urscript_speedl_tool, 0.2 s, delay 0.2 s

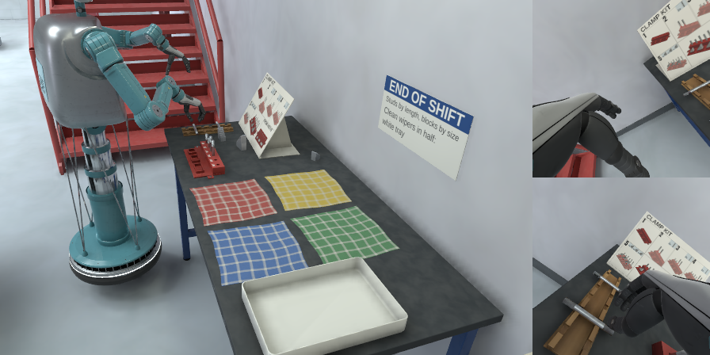R -327 748 1903, 6 99 13, 96 -9 25, 21, tips 15 29 124, 21 65 125, 4 65 125. L -439 585 2132, 0 100 0, -84 0 -55, 96, tips 15 12 123, 21 -106 124, 4 -106 125. Base. Camera 834, 1 49 87, 100 -2 0

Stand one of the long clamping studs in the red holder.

speedl(in_tool([0.038, -0.006, 0.073, 0.04, -0.13, -0.07]), a=5) # right
rq_move(197) # right
set_thumb([0.000, 0.000, 0.000]) # right
set_index([0.000, 0.000, 0.000]) # right
set_middle([0.000, 0.000, 0.000]) # right
speedl(in_tool([0.000, 0.000, 0.000, 0.00, 0.00, 0.00]), a=5) # left
rq_move(0) # left
set_thumb([0.000, 0.000, 0.000]) # left
set_index([0.000, 0.000, 0.000]) # left
set_middle([0.000, 0.000, 0.000]) # left
set_base([0.000, 0.000, 0.00])
